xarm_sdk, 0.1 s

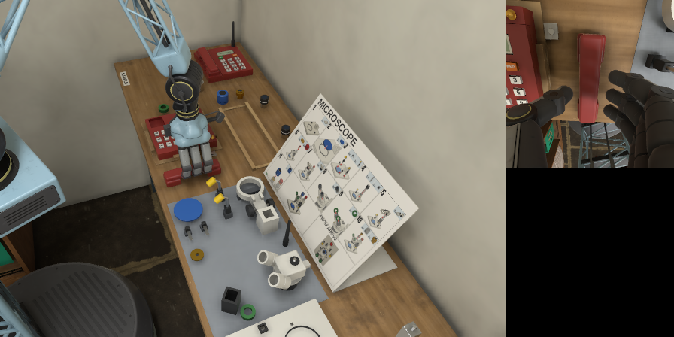R 527 -111 65, 0 0 -100, -38 -92 0, 50, tips 0 -38 176, 30 35 178, 0 35 178, -30 35 178. Base. Camera 21 -802 933, 51 46 -72, 70 -71 5
arm.set_servo_cartesian([527.4, -110.9, 64.7, -179.7, -0.1, -22.5])
arm.set_gripper_position(277)
arm.move_thumb(0.0, -37.9, 175.5)
arm.move_index(30.3, 35.5, 178.0)
arm.move_middle(0.0, 35.0, 178.0)
arm.move_ring(-30.3, 35.0, 177.9)
base.move(0.0, 0.0, 0.0)

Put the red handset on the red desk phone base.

arm.set_servo_cartesian([529.2, -111.8, 50.6, -179.7, -0.2, -22.5])
arm.set_gripper_position(279)
arm.move_thumb(0.0, -38.0, 176.1)
arm.move_index(30.3, 35.9, 178.1)
arm.move_middle(0.0, 35.4, 178.1)
arm.move_ring(-30.3, 35.6, 178.0)
